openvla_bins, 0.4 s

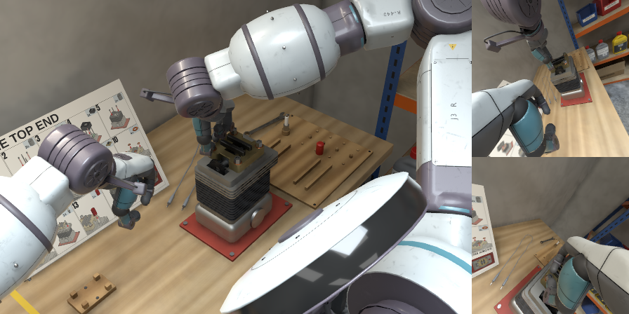R -46 -24 1173, 2 77 64, 38 -59 71, 4, tips 24 41 133, 27 76 135, 8 54 90. L -184 103 1026, 1 76 65, -27 62 -73, 12, tips 24 -35 134, 26 -81 136, 9 -54 93. Base. Camera 1786, -1 -76 -65

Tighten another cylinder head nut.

128 124 123 128 127 127 9 128 128 128 128 128 128 128 129 129 128 128 128 128 128 128 26 128 128 128 128 128 128 128 128 128 128 128 128
